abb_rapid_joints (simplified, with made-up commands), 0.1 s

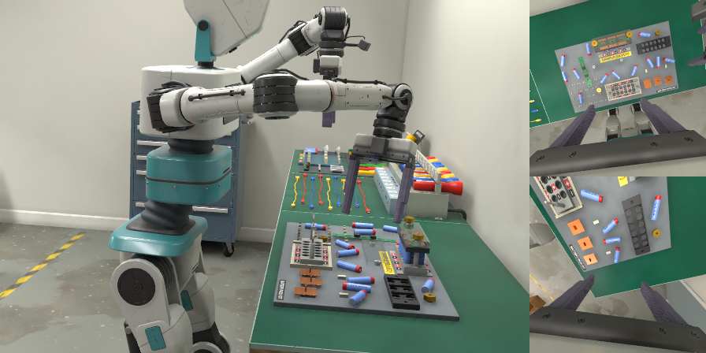R joints 103 33 -101 76 93 -106 -27, 522 -286 214, -12 -30 -95, 93 -38 0, 108. L joints 127 17 -93 90 124 -96 73, 397 32 374, 3 -1 -100, -1 -100 1, 105. Torso joints 378. Base. Camera 495 -1704 554, -14 97 -19, 99 16 5
T_ROB_R: MoveAbsJ [102.8,33.1,-100.6,75.7,92.7,-105.8,-27.4], v10, fine, tool0;
T_ROB_R: g_MoveTo 107.5;
T_ROB_L: MoveAbsJ [126.8,17.5,-93.4,90.4,123.6,-96.2,73.3], v10, fine, tool0;
T_ROB_L: g_MoveTo 105.4;
Set_torso [378.1];
Set_base [0.0,0.0,0.0];

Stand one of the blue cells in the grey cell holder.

T_ROB_R: MoveAbsJ [100.0,29.1,-102.7,73.6,90.8,-105.7,-25.6], v200, fine, tool0;
T_ROB_R: g_MoveTo 78.3;
T_ROB_L: MoveAbsJ [126.0,25.1,-95.3,95.1,118.6,-94.4,67.3], v400, fine, tool0;
T_ROB_L: g_MoveTo 76.1;
Set_base [0.0,0.1,0.0];
